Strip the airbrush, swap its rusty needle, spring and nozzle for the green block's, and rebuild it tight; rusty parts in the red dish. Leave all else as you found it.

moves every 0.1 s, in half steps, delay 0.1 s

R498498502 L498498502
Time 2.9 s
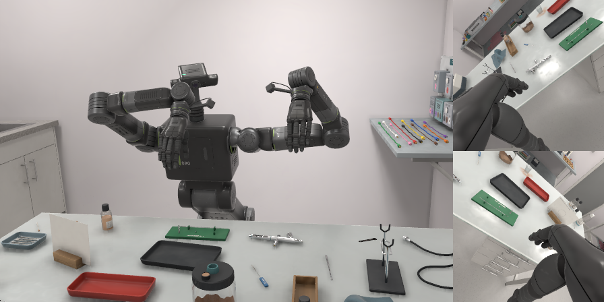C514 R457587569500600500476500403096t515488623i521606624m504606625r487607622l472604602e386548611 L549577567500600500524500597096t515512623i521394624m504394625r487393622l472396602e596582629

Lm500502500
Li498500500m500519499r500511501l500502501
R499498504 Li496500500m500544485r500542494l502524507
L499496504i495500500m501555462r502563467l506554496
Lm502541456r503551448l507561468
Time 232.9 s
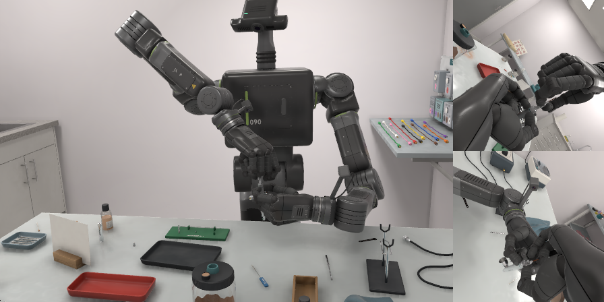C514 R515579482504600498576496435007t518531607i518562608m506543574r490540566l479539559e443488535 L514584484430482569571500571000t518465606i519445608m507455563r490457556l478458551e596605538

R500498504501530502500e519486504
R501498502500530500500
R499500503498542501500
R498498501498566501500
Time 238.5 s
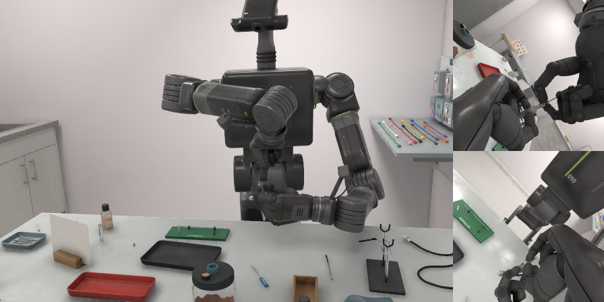C514 R516579483499600506493494600000t517536606i519554608m507545562r490542556l478542551e469528510 L514584484430482569571500571000t518465606i519445608m507455563r490457556l478458551e596605538

R500500500500538500500i500502500
R500498500497562499500t500497501i499502500
R499498503497582499500t500495501i499507500m500499503r500499502l500499501e420498512
R496498502500602500500t500497500m500499506r500497503l500500503
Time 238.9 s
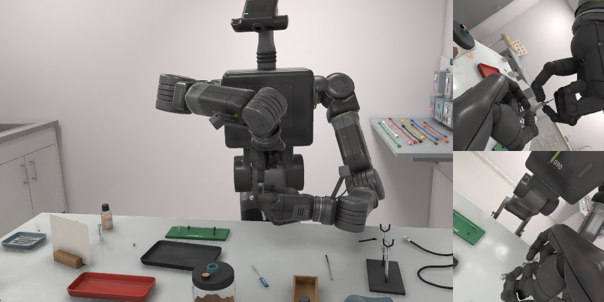C514 R516579483500600506520494598002t517533606i519556608m507545562r490542556l478542551e464528510 L514584483430482569571500571000t518465606i519445608m507455563r490457556l478458551e596605538

R498496501500616500500t501500500r500499506l500499504e385484536
R500498500498622501500t501501500m500500506r500499504
R498496501497620499500m500500506r500500503l501498505e395468553
R498496501497616499500r500500502l501498503
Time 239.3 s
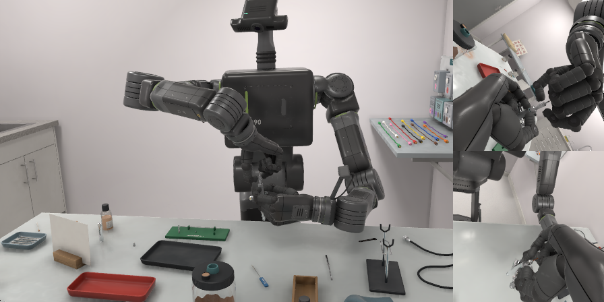C514 R516580482503600504583495556007t517531606i518563608m507544569r490540561l478541555e442525517 L514584483430482569571500571000t518465606i519445608m507455563r490457556l478458551e596605538

R500496500497614499500m500499503r500500502l501499503e438432558
R501496502497600499500r500500502
R503494503497588499500r500500502e509392544
R503496503497576499500r500500502l500500501
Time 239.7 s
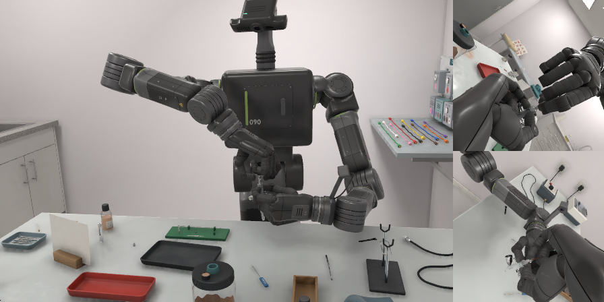C514 R515579482504600500598496480007t518531606i518563608m507543574r490540564l479539559e429512528 L514584484430482569571500571000t518465606i519445608m507455563r490457556l478458551e596605538

R502496504499556498500
R502496504500538500500
R501498502500528500500
R498498501498524501500e563442518
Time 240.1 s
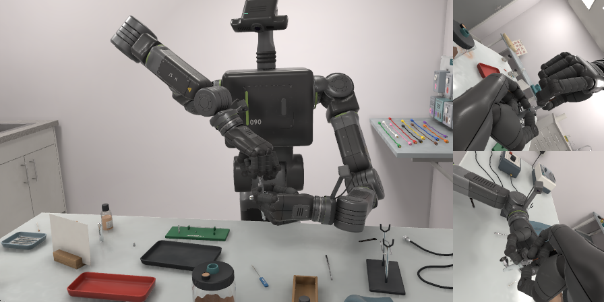C514 R515579482504600498581495442007t518531606i518563608m507543574r490540566l479539560e439491534 L514584484430482569571500571000t518465606i519445608m507455563r490457556l478458551e596605538

R499498503500524500500e543462514
R500498504501524502500e525480506
R502498504500526500500e514492502
R501496502500526500500
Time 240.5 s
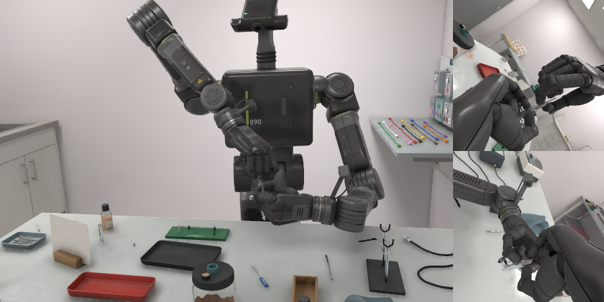C514 R515579482503600497570496429007t518531606i518563608m507543574r490540566l479539560e448483537 L514584484430482569571500571000t518465606i519445608m507455563r490457556l478458551e596605538

R501498502500526500500e483516492
R498498501500540500500
R498498501498566501500
R499498503498584501500e545498482
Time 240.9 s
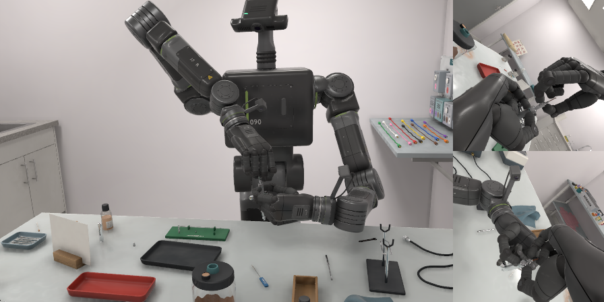C514 R515579482502600497553496415007t518531606i518563608m507543574r490540566l479539560e446485536 L514584484430482569571500571000t518465606i519445608m507455563r490457556l478458551e596605538

R502498504498598501500
R503496503498608501500e570516460
R502498505499596503500e547544448
R498500505501576502500e529552452 Lt501480488i505521483
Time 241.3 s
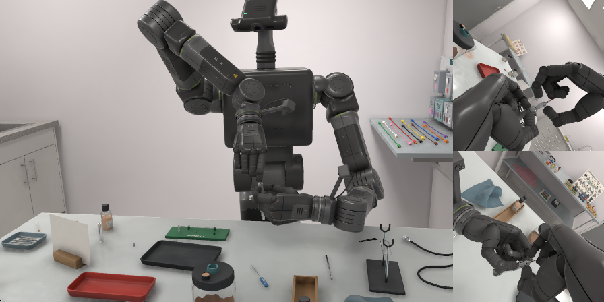C514 R515579482499600495490495401007t518531606i518563608m507543574r490540566l479539560e457485531 L514584484430482569571500571000t518465606i519445608m507455563r490457556l478458551e596605538

R497500503501544502500
R498498505500518500500e508514488
hold
hold
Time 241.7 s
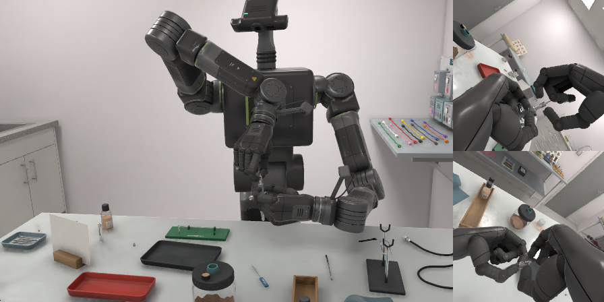C514 R514579482496600496455494411007t518531606i518563608m507543574r490540566l479539560e462492525 L514584483430482569571500571000t518465606i519445608m507455563r490457556l478458551e596605538

hold
R500500500496498502500t500505500i501495500e498506496
R501500502495496502500e495510494
R501498502495492502500i501494500e489514494
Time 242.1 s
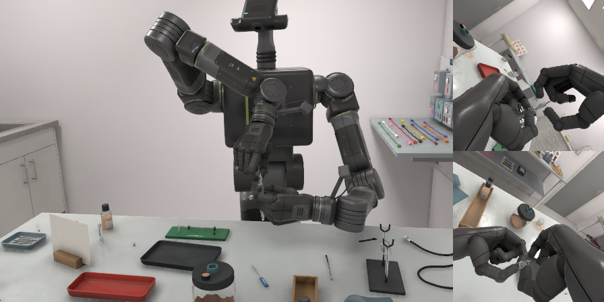C514 R514579482496600495455494411005t518532606i518562608m507543574r490540566l479539560e461493524 L514584484430482569571500571000t517465606i519445608m507455563r490457556l478458551e596605538

R501496502498488501500i500494500
R499498503500478500500t500497500i500494500
R499496503500466500500i500497499
R498498501501448502500t500501498i500498497l500500499
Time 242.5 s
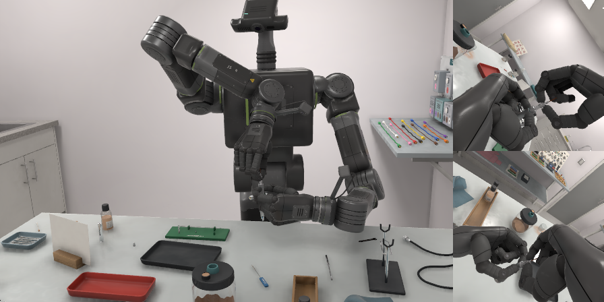C514 R515579482496600493464492407000t518535607i519555609m507543574r490540566l479539560e458495524 L514584484430482569571500571000t517465606i519445608m507455563r490457556l478458551e596605538

R500498500501432502500t500505497i501496496m500500497r500500497l500500497
R500500500503424501500t501506497l501500497
R501498502503424501500i501495498m500500497r500500497e425518523
R501496502500422500500i501495497m500500497r500500497l501501498
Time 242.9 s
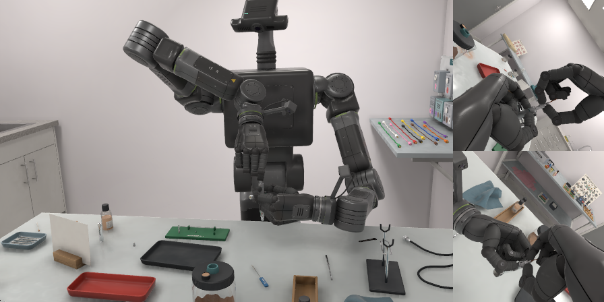C514 R515579482498600492507493401000t518535605i519554607m507543572r490540563l479539557e444498527 L514584484430482569571500571000t517465606i519445608m507455563r490457556l478458551e596605538

R502498504500424500500t500505498i501494497m500500497l500500498e445510524
R502500504501430502500m500500497r500500497l500500498
R503498503503436501500t500506498i501492496m500500497r500500497l500500498
R503498501503440501500m500500497l500501498e478518505
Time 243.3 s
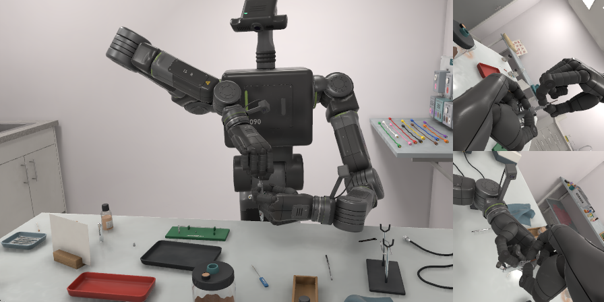C514 R515579482501600493557494418000t517536605i519554607m507543568r490540561l479540555e433500531 L514584484430482569571500571000t517465606i519445608m507455563r490457556l478458551e596605538

R503498501500444500500t501506498m500500497r500501498l500501498e467550495
R503498501500444500500r500501498l500501498e460582485
R501498502501438502500m500501498e463608477
R499500503501428502500
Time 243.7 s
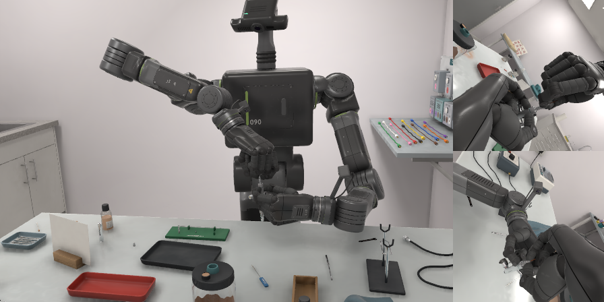C514 R516579482503600495585495448000t517536606i519553608m507543565r490540558l479541552e427509531 L514584484430482569570500571000t517465606i519445608m507455563r490457556l478458551e596605538

R500500504501422502500r499501499l500501499
R502498505501422502500
R504498505501420502500
R504500505501420502500m500501499r500502499
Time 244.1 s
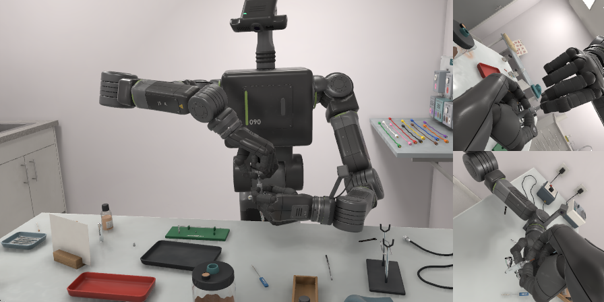C514 R516579482504600498600496497000t517536606i519553608m507544563r490541556l478542551e427526525 L513584484430482569571500571000t517465606i519445608m507455563r490457556l478458551e596605538

R504500505501422502500e558524463
R502500504501422502500
R500498504501422502500e572506466
R500498504501422502500
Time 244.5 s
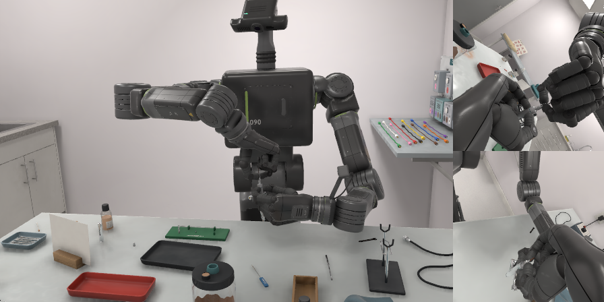C514 R516579482504600501586496551000t517536606i519553608m507545562r490543556l478542551e438533517 L514584484430482569571500571000t517465606i519445608m507455563r490457556l478458551e596605538

R500498504502422504500e584494472
R500500504502422504500
R498498505501422502500e578492483
R498500505501422502500
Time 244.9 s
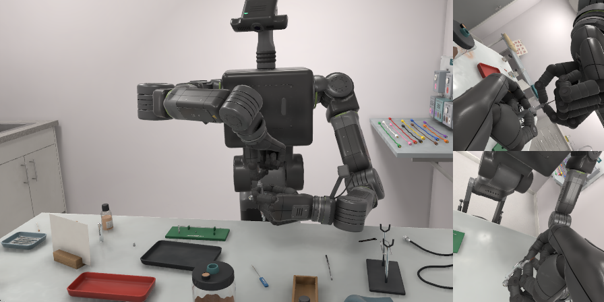C514 R516579483501600504545496589000t517536606i519554608m507545562r490543556l478542551e455532511 L514584483430482569570500571000t517465606i519445608m507455563r490457556l478458551e596605538

R497498503501432502500
R497498503501444502500e551480497
R497498503501466502500e535470500
hold
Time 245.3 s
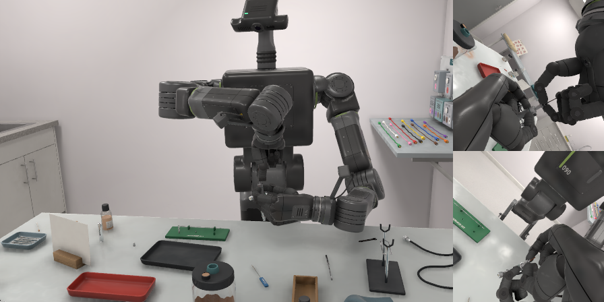C514 R516579483499600505498495600000t517536606i519553608m507545562r490543556l478542551e467530509 L514584483430482569571500571000t517465606i519445608m507455563r490457556l478458551e596605538

hold
hold
R496500502502502499500t501503499i501496498
R498500501503506501500t500499500i500500501e504498500
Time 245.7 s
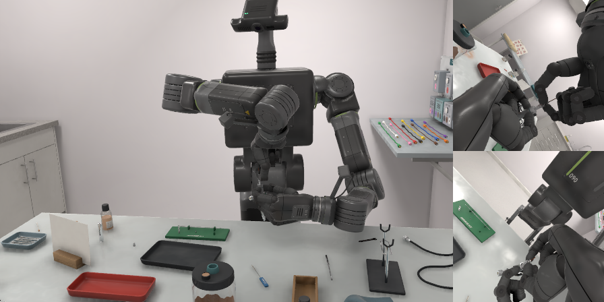C514 R516579483498600505492495600000t517536606i519553608m507545562r490543556l478542551e470528510 L514584484430482569571500571000t517465606i519445608m507455563r490457556l478458551e596605538

R498500501503520501500i500501500e496498500
R500500500500536500500t500498500i500502500
R498500501499558498500t500498500i499502499
R498498501497580499500t500496500i499503499e424496512
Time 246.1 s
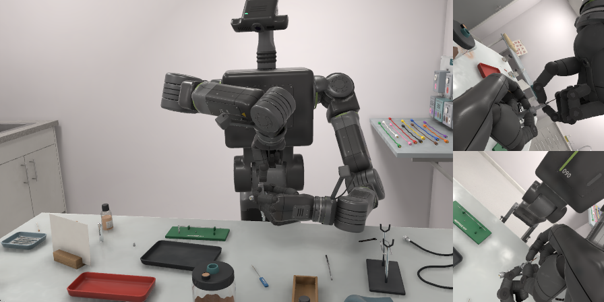C514 R516579483498600507504494600000t517535606i519555609m507545562r490543556l478542551e468528510 L514584483430482569571500571000t517465606i519445608m507455563r490457556l478458551e596605538

R497498499497600499500t500496500i499508499m500499505r500499502l500499501
R498498501497614499500t500498501i499506500m500499506r500498506l501498505e387484531 Lt504480488
R498496501497622499500t501500501m499500506r500499504l500498504
R498494501497624499500m499500506r500499507l501499506e387466555
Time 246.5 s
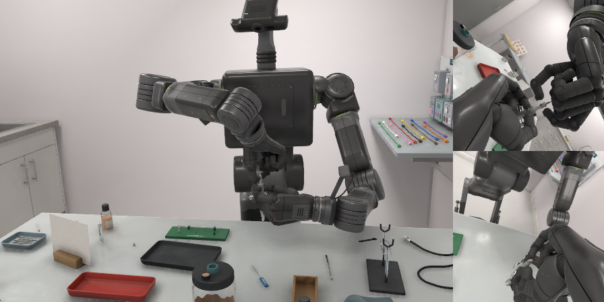C514 R516580482501600505564496577007t517531606i518562608m507544566r490542558l478541552e450527513 L514584483430482569571500571000t517465606i519445608m507455563r490457556l478458551e596605538

R500496500497622497500m500500505
R501496502497616497500m500500502r500499505l501499504e434436558
R501496502497604497500m500500502r500500502l500500502
R503494503497590499500r500500501l500500501e504394544
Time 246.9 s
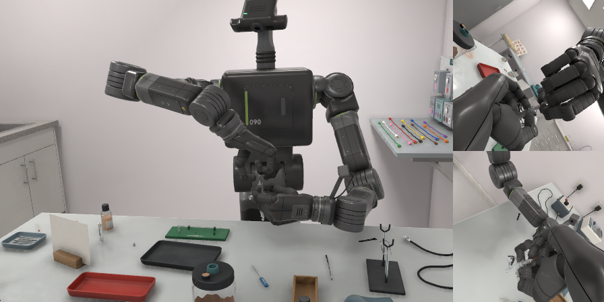C514 R515580482503600501600497502007t517531607i518563608m506544572r490540565l479539558e431517525 L514584484430482569571500571000t518465606i519445608m507455563r490457556l478458551e596605538

R503496503497578499500
R503496503497560499500m500500501
R502498504499540498500
R499498503500528500500
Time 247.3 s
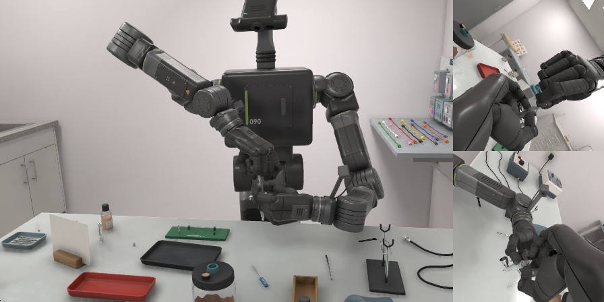C514 R515579482503600497586496448007t517531607i518563608m506544573r490540566l479539559e436495533 L514584484430482569571500571000t518465606i519445608m507455563r490457556l478458551e596605538

R498498501500526500500e561446519
R499498503499526503500e546464515
R500498504501524502500e526482508
R500496504500524500500e512490503
